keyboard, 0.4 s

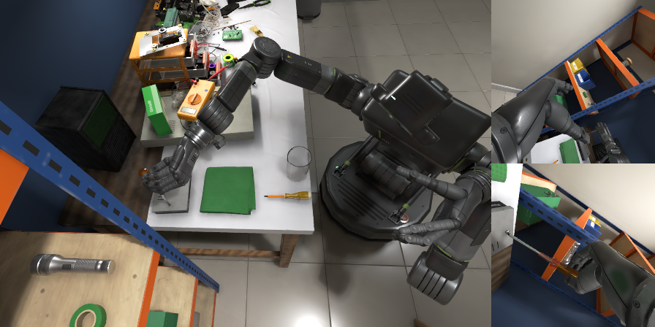R -274 583 309, -96 19 -20, 22 10 -97, 15, tips 15 30 124, 21 60 125, 4 60 124, -13 59 121, -28 57 110. L 252 482 194, -98 -5 22, 22 -8 97, 96, tips 15 12 123, 21 -106 124, 4 -106 125, -13 -107 122, -28 -104 102. Camera 1530, -6 86 51, 100 7 0

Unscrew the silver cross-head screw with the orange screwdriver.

R> a1 s2 e16 x15
